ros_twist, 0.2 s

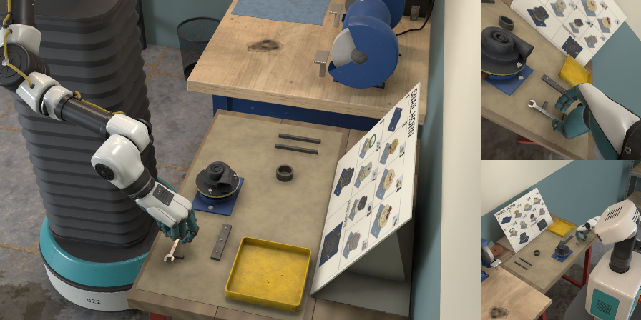R 432 -609 36, 1 -1 -100, 100 -9 1, 22, tips 15 28 124, 24 65 126, 6 65 125, -10 40 67, -22 39 60. Base. Camera 726 -1465 1010, -14 75 -65, 98 18 0

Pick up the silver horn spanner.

twist: {linear: {x: -0.002, y: 0.007, z: -0.055}, angular: {x: 0.02, y: 0.06, z: 0.04}}
gripper: {position: 0.022}
thumb: {thumb_x: 0.000, thumb_y: 0.000, thumb_z: 0.000}
index: {index_x: 0.000, index_y: 0.000, index_z: 0.000}
middle: {middle_x: 0.000, middle_y: 0.000, middle_z: 0.000}
ring: {ring_x: 0.000, ring_y: 0.000, ring_z: 0.000}
little: {little_x: 0.000, little_y: 0.000, little_z: 0.000}
cmd_vel: {linear: {x: 0.000, y: 0.000}, angular: {z: 0.00}}
